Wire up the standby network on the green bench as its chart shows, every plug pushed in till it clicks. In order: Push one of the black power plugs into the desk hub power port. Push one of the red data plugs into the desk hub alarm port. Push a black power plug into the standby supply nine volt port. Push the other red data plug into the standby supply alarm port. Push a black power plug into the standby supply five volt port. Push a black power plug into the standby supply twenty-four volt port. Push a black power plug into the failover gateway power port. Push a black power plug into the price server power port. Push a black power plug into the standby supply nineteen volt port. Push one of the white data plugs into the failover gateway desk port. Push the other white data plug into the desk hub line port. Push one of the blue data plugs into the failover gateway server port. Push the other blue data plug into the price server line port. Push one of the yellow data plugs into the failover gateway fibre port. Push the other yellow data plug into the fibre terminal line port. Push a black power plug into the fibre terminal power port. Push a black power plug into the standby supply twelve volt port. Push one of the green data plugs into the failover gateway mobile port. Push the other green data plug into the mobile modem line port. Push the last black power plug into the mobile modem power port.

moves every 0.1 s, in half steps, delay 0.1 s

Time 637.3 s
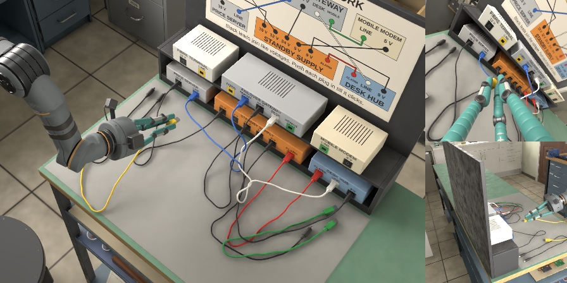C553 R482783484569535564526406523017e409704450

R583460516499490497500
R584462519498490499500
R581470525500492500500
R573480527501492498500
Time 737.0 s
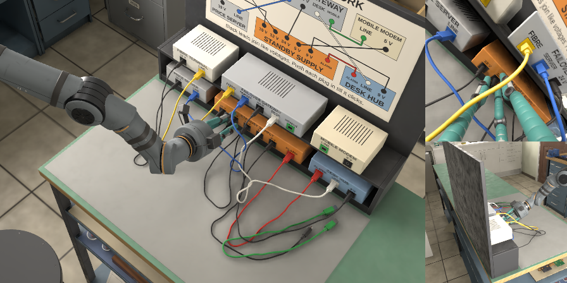C553 R522799498559536572523407528028e439728451

R489496486
R474490466500498500500
R460480448
R449474439
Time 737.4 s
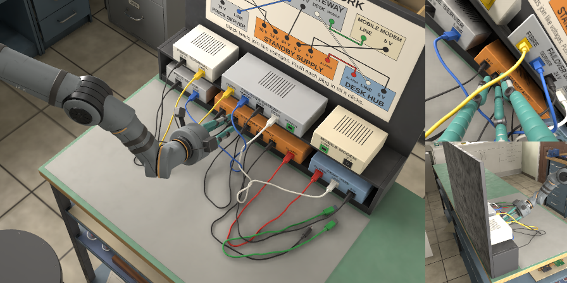C553 R517797491558537573523407529028e439723447

R444472434
R443472434
R443470432
R443468432
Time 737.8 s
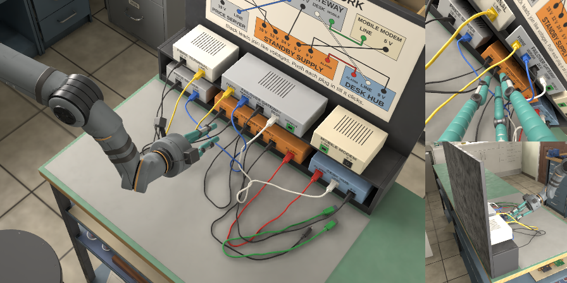C553 R507792479559537572523407529028e436715440

R453454445
R469438463
R483438483
R494450495
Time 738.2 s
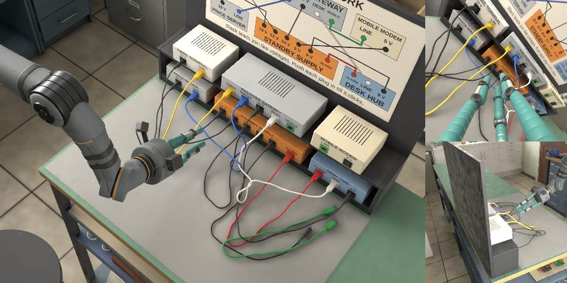C553 R499781468559537572523407529028e431703431

R498468499
R500488500
R500498500
hold
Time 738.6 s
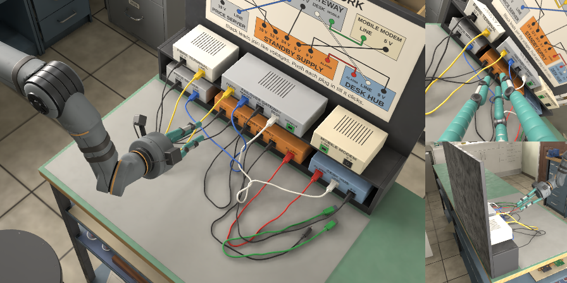C553 R498775468558537573523407529028e430697430

hold
B500496500
B500487500
B500475500
B500464500
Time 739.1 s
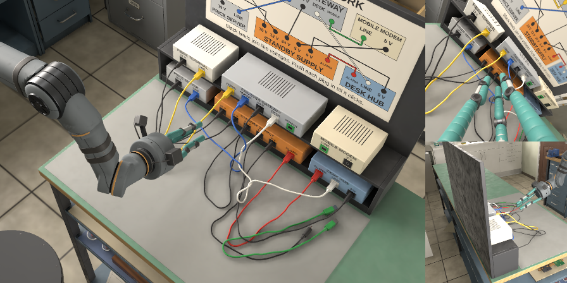C553 R499775467558536573522407529028e432697429

B500454500
B500446501
B499440501
B499436500
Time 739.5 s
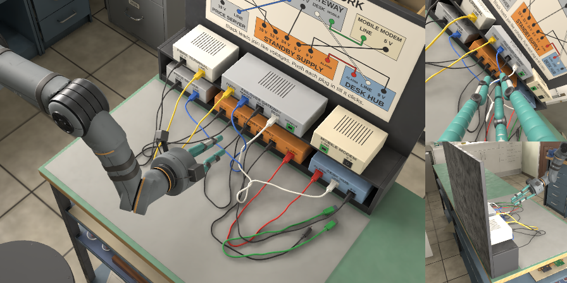C553 R517775453558536573522407529028e451697413

B500434500
B500434500
B500437501
B500442501
